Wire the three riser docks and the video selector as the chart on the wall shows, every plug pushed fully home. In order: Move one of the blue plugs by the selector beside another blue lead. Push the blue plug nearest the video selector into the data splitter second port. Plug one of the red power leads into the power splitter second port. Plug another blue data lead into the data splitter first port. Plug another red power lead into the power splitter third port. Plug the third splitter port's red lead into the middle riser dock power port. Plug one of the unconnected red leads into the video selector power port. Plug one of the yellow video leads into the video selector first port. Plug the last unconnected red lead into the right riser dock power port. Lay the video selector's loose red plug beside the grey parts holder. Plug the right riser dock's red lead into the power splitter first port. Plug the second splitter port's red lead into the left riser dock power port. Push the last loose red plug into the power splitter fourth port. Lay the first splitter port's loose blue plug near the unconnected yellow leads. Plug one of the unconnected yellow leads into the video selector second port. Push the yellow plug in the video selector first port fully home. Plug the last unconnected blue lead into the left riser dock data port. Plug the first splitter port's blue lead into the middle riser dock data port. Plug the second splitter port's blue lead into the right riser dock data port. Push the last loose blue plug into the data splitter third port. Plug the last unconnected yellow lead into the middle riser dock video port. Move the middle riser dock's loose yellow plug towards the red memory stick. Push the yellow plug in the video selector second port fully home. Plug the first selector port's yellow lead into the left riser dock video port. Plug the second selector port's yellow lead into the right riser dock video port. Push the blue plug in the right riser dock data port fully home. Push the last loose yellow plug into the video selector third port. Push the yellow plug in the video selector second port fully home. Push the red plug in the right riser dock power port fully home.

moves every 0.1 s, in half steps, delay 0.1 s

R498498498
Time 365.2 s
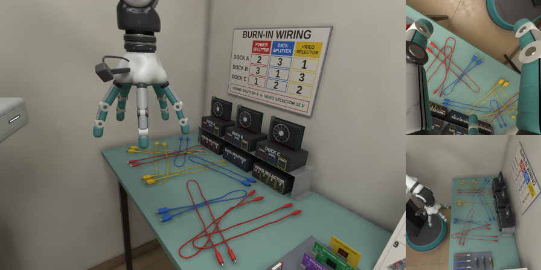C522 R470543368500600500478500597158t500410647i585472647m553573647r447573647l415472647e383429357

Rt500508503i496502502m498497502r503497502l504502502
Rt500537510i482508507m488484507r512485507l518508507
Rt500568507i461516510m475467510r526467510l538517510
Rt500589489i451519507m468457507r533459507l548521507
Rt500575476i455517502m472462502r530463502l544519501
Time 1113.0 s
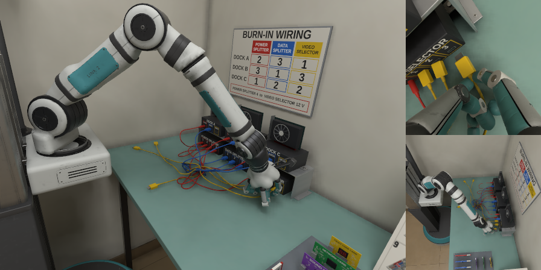C522 R565616419544585530431553451039t500528600i509499647m516522608r484522608l492499646e464492406

R490412479498494504500
R486410499498496502500
R478416522498496502500
R469426543498496502500
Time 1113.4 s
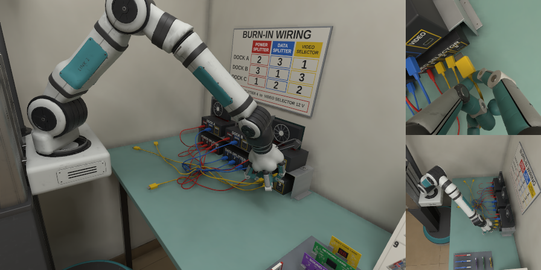C522 R562597419541586531431551448039t500528599i509499647m516522608r484522608l492499646e454483407

R461446559498496502500
R453464568
R448478574500496502500
R446488575500496500500
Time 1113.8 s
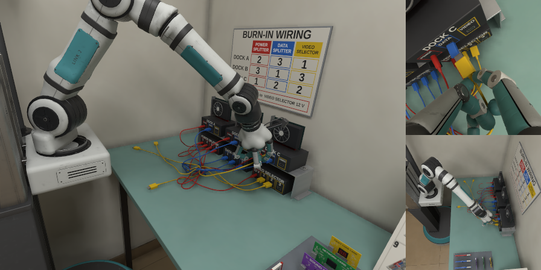C522 R552589433539587531432550446039t500528600i509499647m516522608r484522608l492499646e444476412

R446498575
R448504574
R450512574
R452522572
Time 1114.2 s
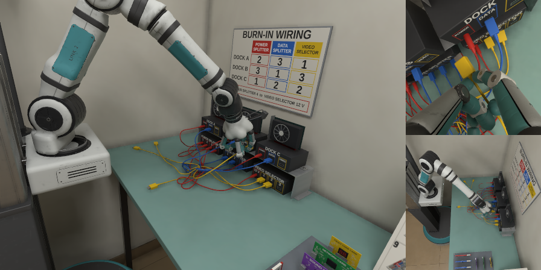C522 R541590450539587531433550445039t500528599i509499647m516522608r484522608l492499646e437473418

R463530567500504502500
R479534560500508502500
R494530545500510502500
R500520528500508502500
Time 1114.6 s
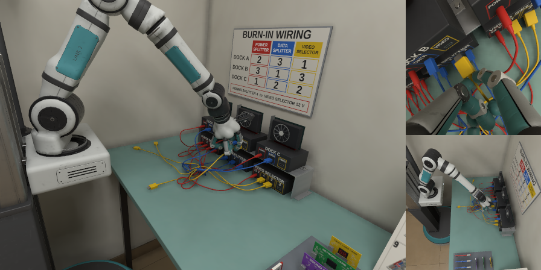C522 R536597463540587529429549449039t500528600i509499647m516522608r484522608l492499646e439474424

R501508512
R500500502
hold
hold
R500500498500502500500
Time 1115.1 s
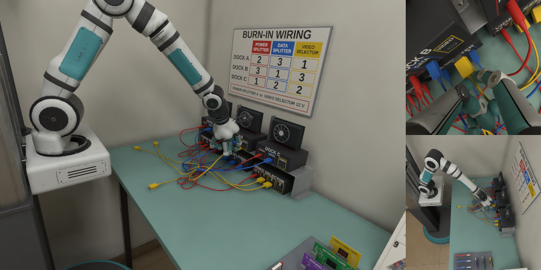C522 R537598465540587528428549450039t500528599i509499647m516522608r484522608l492499646e440475425

hold
R500498500504502500500
R502498502508504499500
R504498502512506501500
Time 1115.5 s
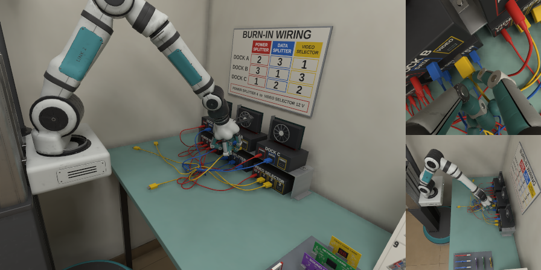C522 R537598466541587530427550453039t500528600i509498647m516522608r484522608l492499646e440475425

R504498502514506501500
R506498504510506499500
R506498506
R506498506502500500500
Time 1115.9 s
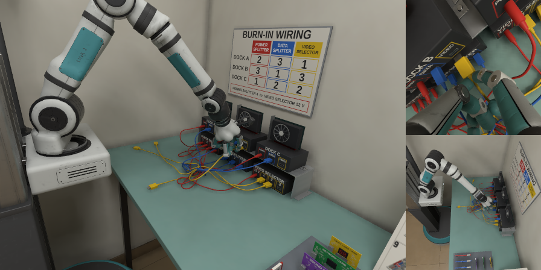C522 R539598467542584534425553459039t500528600i509498647m516522608r484522608l492499646e441476424

R506498504
R506498504
R506498504
hold
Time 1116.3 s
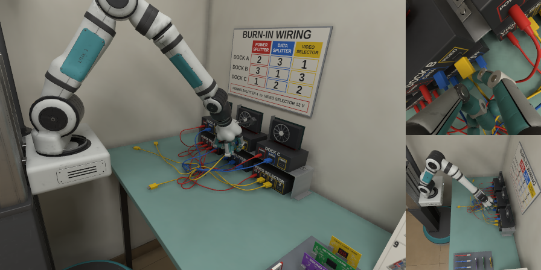C522 R540598468541584534425553460039t500528599i509499647m516522608r484522608l492500646e443476425

R502498500
R502498500
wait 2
R502496500
R502496502
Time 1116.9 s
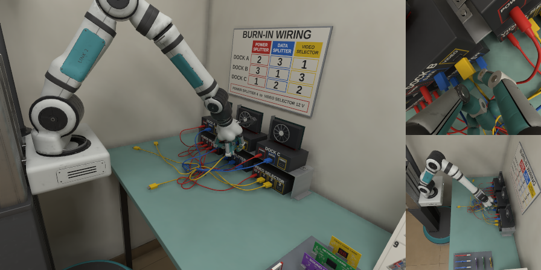C522 R540598468541584534425553459039t500528599i509500647m516522608r484522608l492500646e443476425

R504496502
R506496504
hold
hold
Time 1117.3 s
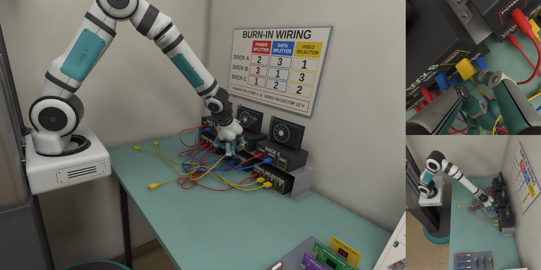C522 R541598468541584534425553460039t500528599i509501646m516522608r484522608l492502646e443477425

hold
R506496504
R511496507
R513496509
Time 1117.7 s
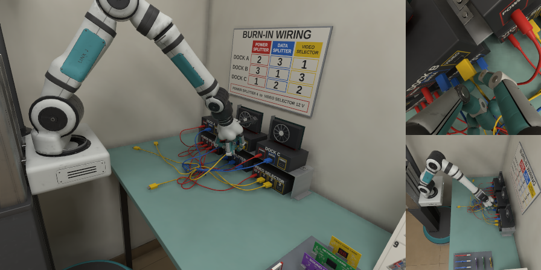C522 R541598468541584534425553459039t500528600i509502646m516522608r484522608l492503645e443477425

R515496511
R517496511
R517496511i493492498l505491499
R519496511i489488496l507487498
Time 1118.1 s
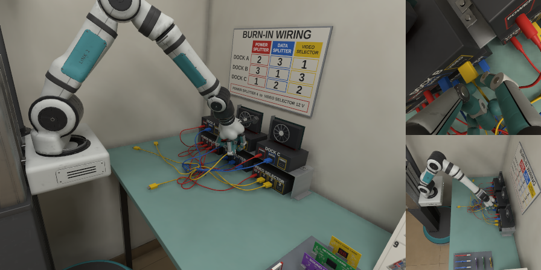C522 R543598470541585534425553459039t500528599i509506645m516522608r484522608l492506644e445478426

R517498511i487489494l508487498
Ri485490493l509487497
Ri483490492l510488497
Ri481491491
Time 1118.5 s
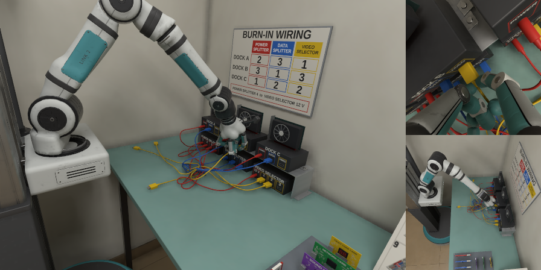C522 R544598470540585534425552459039t500528599i509506644m516522608r484522608l492507643e445478426

R515496509
R513496509
R504498502
R496498496
R496498496
Ri491492497l508491499
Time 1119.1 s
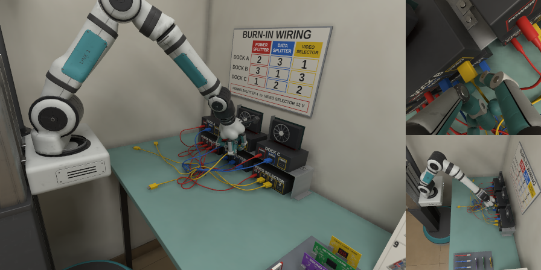C522 R543598469541585534425553459039t500528599i509502646m516522608r484522608l492502645e444477425

Ri488491495l512489497
Ri484490493l514489495
R506496504i480492490l516490493
R510496505i478493487l518491490
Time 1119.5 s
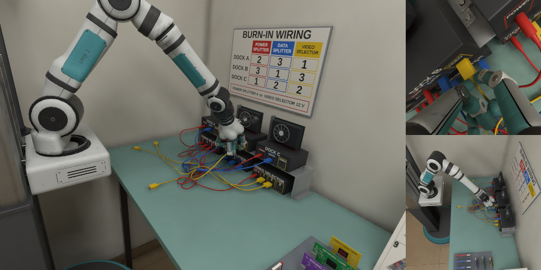C522 R542598469541585534425553459039t500528600i510499647m516522608r484522608l493500646e444477425

R515496507i477493486l520492488
R517496509
R519496511
R521494512
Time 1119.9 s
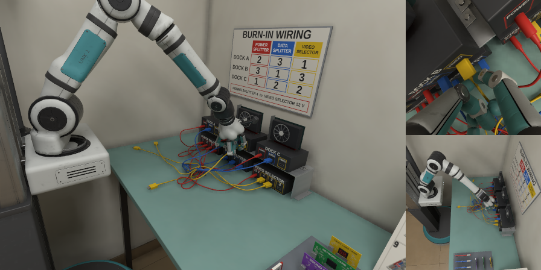C522 R542598469540585534425552459039t500528599i509501646m516522608r484522608l492501645e444478426

R521496512i491496496l506495497
Ri486492494l509490496
Ri483490492l511488496
R515496509i481491491l512488496
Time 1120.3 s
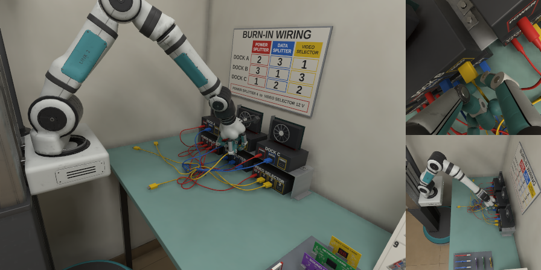C522 R543598470540585534425552459039t500528600i509505645m516522608r484522608l492506644e445478426

R515496509l513489496
R513496507i481491491l514489495
R502498500
R494498494
R496496494
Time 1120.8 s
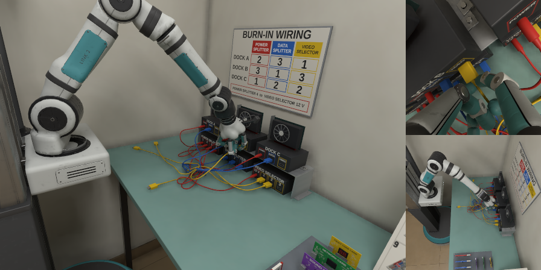C522 R543598469541585534425552459039t500528599i509503646m516522608r484522608l492503645e444477425

R500496498i491494496l507493497
Ri487494493l510492495
Ri483493490l514491493
Ri501492499l497491499
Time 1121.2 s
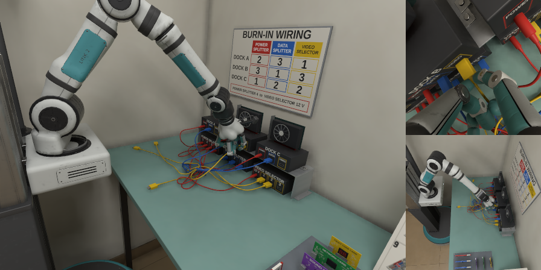C522 R542598469541585534425553459039t500528600i509499646m516522608r484522608l492500646e444477425

Ri507492501l493492501
Ri508494501l492494501
Ri509495500l492495500
Ri509497500l491496500
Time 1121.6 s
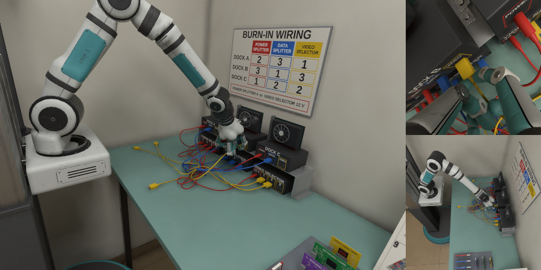C522 R542598469541585534425553459039t500528599i512497644m516522608r484522608l489498644e444477425

Ri510497500l490497500
Ri508499502l487496503
Ri503501502l486496506
Ri500500502l498499504
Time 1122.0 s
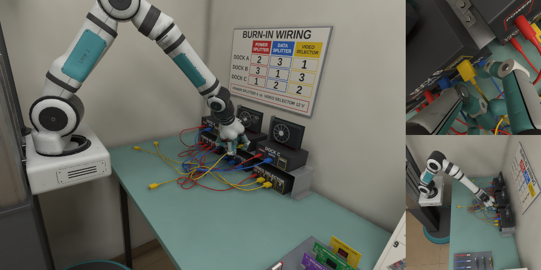C522 R543598469541584534425553459039t500528600i523494645m516522608r484522608l477495644e444477425

Rl505500501
Ri498499500
Rl505500499
Ri499499500l503500500
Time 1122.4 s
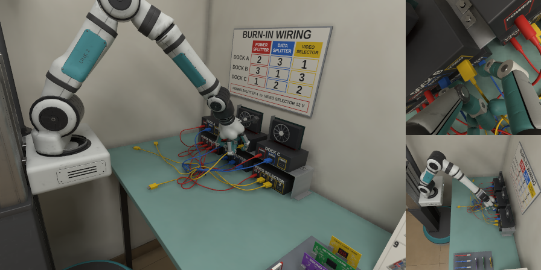C522 R542597469541584534426553460039t500528599i522494647m516522608r484522608l478494647e444477425

hold
hold
hold
hold
hold
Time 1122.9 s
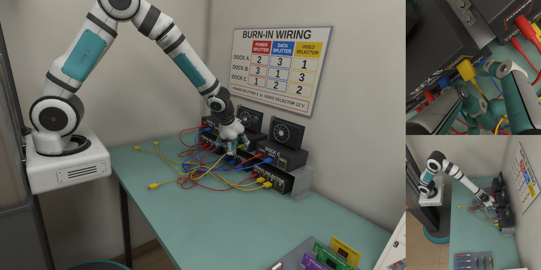C522 R542597469541584534426553460039t500528600i521493647m516522608r484522608l481494647e444477425

R485476487
R468456476500502500500
R452452476506516496500
R442460481513530491500
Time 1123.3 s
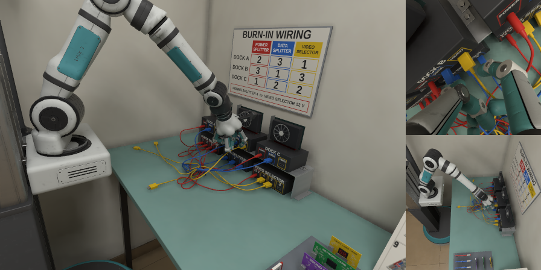C522 R536590466544583534424555464039t500528599i521493647m516522608r484522608l481494647e434472422

R440466483515534489500
R451478488511528491500
R466492497506520496500
R474498504504516500500
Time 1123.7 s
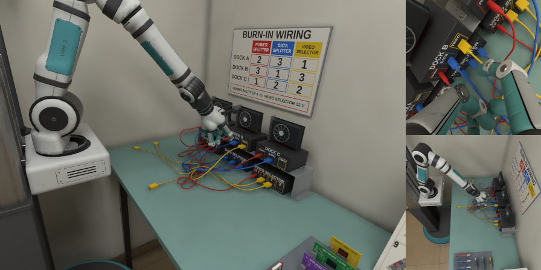C522 R526585464556577530423562486039t500528600i521493647m516522608r484522608l481494647e421467420

R478498504504514500500
R476500502502514500500
R472502500502514500500
R472500502502514498500
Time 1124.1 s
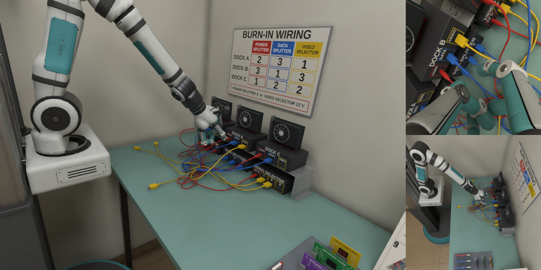C522 R521585464560576525422562495039t500528599i521493647m516522608r484522608l481494647e417466419

R469500509504520496500
R461502515506528496500
R453502520504534496500
R450504522502540498500
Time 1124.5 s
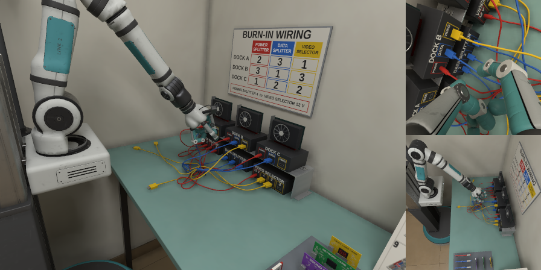C522 R513585467566574514425565513039t500528600i521493647m516522608r484522608l481494647e413465420

R448506524498544502500
R450506526496548506500
R452506526495550512500
R456506526493554519500
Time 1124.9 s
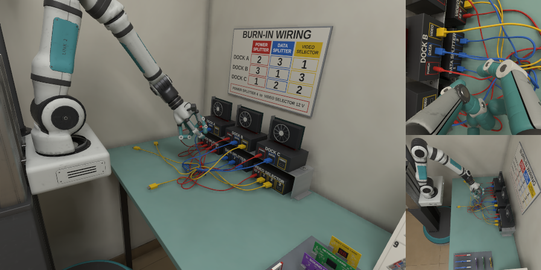C522 R502587472564576489432562537039t500528600i521493647m516522608r484522608l481494647e413466427

R458506527494560523500
R460506529496564530500
R462506529501566532500
R464506525502562520500
